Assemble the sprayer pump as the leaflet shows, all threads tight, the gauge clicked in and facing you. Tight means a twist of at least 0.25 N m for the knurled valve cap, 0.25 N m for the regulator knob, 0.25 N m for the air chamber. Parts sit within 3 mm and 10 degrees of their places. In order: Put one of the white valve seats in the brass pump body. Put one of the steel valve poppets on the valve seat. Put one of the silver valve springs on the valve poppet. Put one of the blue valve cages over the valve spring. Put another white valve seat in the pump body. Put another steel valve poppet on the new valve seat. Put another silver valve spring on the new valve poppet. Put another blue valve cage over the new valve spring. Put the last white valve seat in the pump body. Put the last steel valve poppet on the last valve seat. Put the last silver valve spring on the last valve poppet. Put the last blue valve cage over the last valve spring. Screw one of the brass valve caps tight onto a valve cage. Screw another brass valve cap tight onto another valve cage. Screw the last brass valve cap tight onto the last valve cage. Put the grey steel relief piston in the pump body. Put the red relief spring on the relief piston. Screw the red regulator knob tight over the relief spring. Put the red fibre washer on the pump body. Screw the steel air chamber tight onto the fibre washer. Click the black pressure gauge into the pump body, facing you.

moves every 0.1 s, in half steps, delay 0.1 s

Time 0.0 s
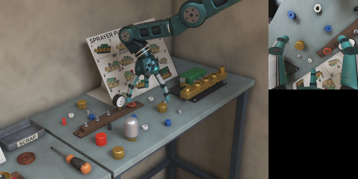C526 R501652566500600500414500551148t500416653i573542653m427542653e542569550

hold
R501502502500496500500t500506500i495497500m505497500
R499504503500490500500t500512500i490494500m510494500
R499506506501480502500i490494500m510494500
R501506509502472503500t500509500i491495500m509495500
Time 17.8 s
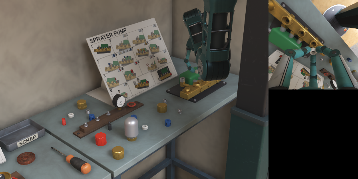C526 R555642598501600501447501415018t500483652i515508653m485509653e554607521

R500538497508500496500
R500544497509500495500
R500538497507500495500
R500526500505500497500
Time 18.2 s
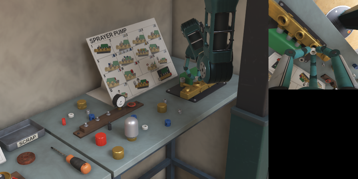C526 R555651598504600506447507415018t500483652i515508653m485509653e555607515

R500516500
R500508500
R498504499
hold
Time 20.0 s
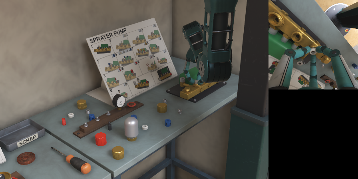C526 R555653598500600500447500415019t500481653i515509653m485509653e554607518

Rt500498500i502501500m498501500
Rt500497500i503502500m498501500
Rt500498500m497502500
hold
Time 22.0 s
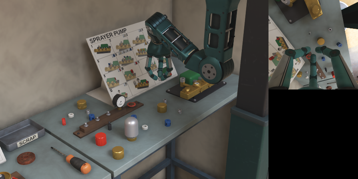C526 R509638575501600501485501401018t500482653i515509652m485509652e554607520

R404500456497476500500
R404500456499478502500
R404500453499482502500
R406500454499484502500
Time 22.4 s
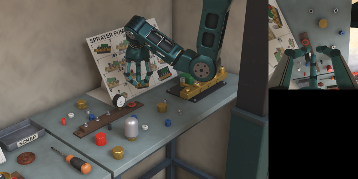C526 R488638565501600501501501400019t500481652i516509653m485509652e544606524

R410502458499486502500
R421506461499488502500
R433512469499492502500
R446522474499494502500
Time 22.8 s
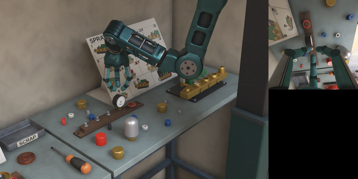C526 R470640557501600500510500400019t500481652i516509653m485509652e532604525

R460532480499494502500
R472542487
R482544491
R491540495
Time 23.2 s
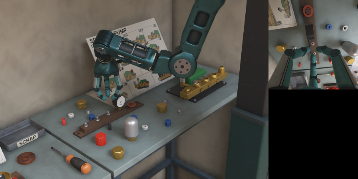C526 R464648554501600500512500401019t500481652i516509653m485509652e529603525

R496528499
R500512500
hold
hold
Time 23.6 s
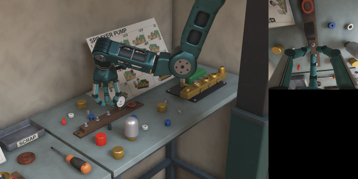C526 R463652553500600500512500401019t500481652i516509653m485509652e529603525

R503516500500498500500
R503534500
R503542500
R500540500t500503500i497498500m502499500
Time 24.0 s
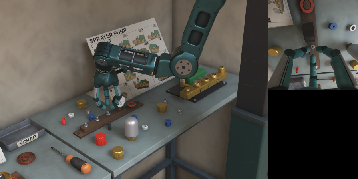C526 R463658553501600500513500401019t500481652i516509653m485509652e530603524

R500528500t500505500i495497500m504498500
R500514500t500505500
R500506500t500505500i495497500m504498500
R500502500t500505500i495497500m504498500
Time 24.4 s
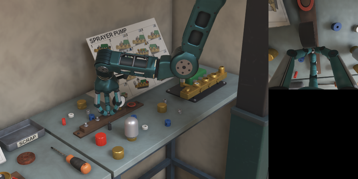C526 R463662553501600500513500401010t500487653i511506653m488507652e531603524

Rt500505500i495497500m504498500
Rt500501500i495497499m504498500
Rt500502499i496498498m502499499
Rt500506497i493496495m506497496
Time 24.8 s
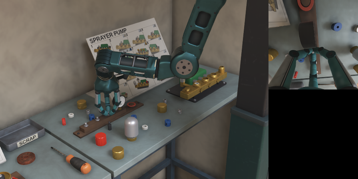C526 R463662553500600500513500401005t500488653i508505654m490506653e531603524

Rt500510495i489494493m510494494
Ri488493492m511494493
Rt500509495
hold
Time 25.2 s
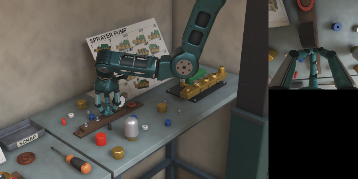C526 R463662553500600500513500401003t500490652i507504652m491505652e531603524

R500498500i489494493
R500488500
R500478500
R500464500
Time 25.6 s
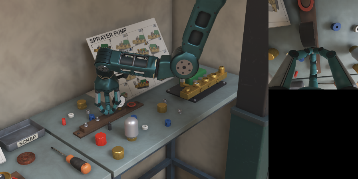C526 R463660553500600500513500401003t500490652i507504652m491505652e531603524

R502452501
R506450502500502500500
R511452506500504500500
R520456511500504500500
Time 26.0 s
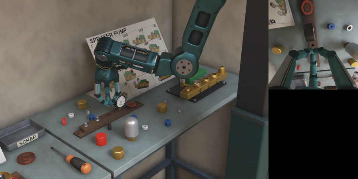C526 R465649554500600500512500401003t500490652i507504652m491505652e531603525

R527460514500506500500
R536470516500508500500
R540480520500508500500
R548488523498510499500
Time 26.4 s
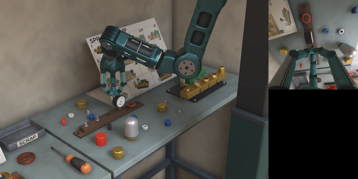C526 R472642558499600500507500400003t500490652i507504652m491505652e535604525

R560494528500512497500
R576498536501516498500
R590500545500520500500
R596500547500522500500
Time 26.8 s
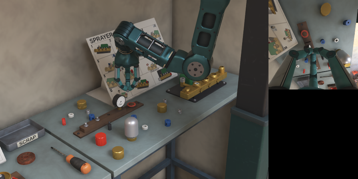C526 R488642565500600500495500400003t500490652i507504652m491505652e545606524

R596500547501520498500
R596500547501520498500
R596500547501520498500
R594500546501520498500
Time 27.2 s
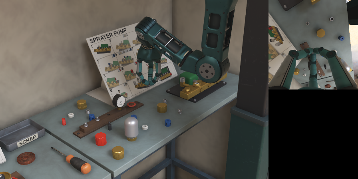C526 R509641575499600499479499402003t500490652i507504652m491505652e554607520

R596500547501522498500
R597502548501522498500
R595500548501520498500
R595500548501520498500
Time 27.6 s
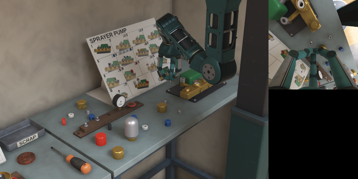C526 R530642586499600499464499407003t500490652i507504652m491505652e556607516

R595500548501520498500
R592504546501520498500
R584508542501518498500
R562512532501514498500
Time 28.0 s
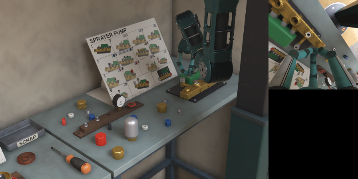C526 R550642595499600499450499413003t500490652i507504652m491505652e554607519

R538516520503508497500i490494494m510493493
R515510510m510493493
R503504503m510493493
Rm510493494
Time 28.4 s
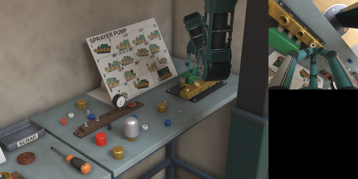C526 R556645598500600500447500415003t500490652i507504652m491505652e554607520

Rm510493494
R500502500m510493494
R500516500m510493494
R500528500m510492494
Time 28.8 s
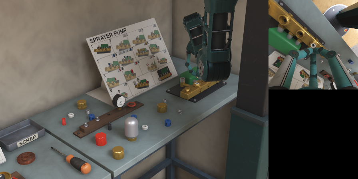C526 R555646598500600500447500415003t500490652i507504652m491505652e554607520

R500530500m510492494
R498524499m510492494
R498518499m510492494
R500512500m510492494
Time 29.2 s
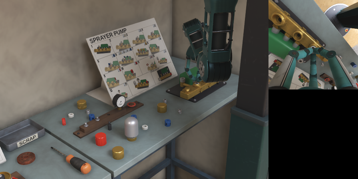C526 R555652598500600500447500415003t500490652i507504652m491505652e554607518

R501510498m510492493
R501510498m510492494
Rm510492494
R500510500m510492494
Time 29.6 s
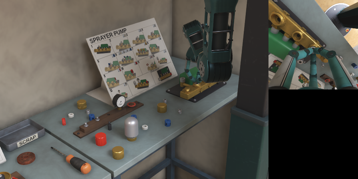C526 R555652598500600501447501415003t500490652i508504652m491505652e554607518

Rm510492494
Rm510492494
R500508500m510492494
R500502500m510492494
R500490500m510492494
R500474500m510492494
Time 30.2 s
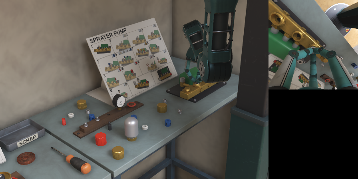C526 R555652598500600501447500415003t500490652i508504652m491505652e554607518

R500462500m510492494
R501468498m510492494
R500480500m510492493
Rm510492493
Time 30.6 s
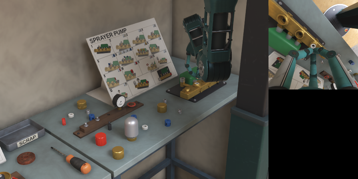C526 R555645597500600501447500415003t500490652i508504652m491505652e554607520

Rm510492493
R500500500m510492494
Rm510492494
R501502498m510492494
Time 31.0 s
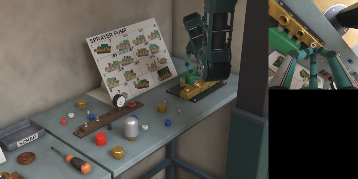C526 R555645598500600500447500415003t500490652i508504652m491505652e554607520

R500516500m510492493
R500528500m510492493
R500530500m510492493
R500526500m510492493
